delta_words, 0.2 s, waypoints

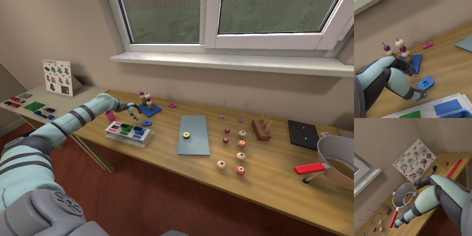R 479 217 -61, -32 29 90, 92 31 23, 81, tips 13 -10 103, 18 89 104, 3 90 105. L -263 461 554, 36 93 -6, -14 -1 -99, 48, tips 13 -9 105, 18 -70 105, 4 -70 106. Base. Head 29 33. Camera 561, -6 67 74, 100 9 0

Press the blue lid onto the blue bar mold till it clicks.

R right 0 tipaway 0 L left 1 down 18 away 16 tipaway 1 ccw 2 tipleft 8 open 1t500500500i500500500m500500500 B500500500
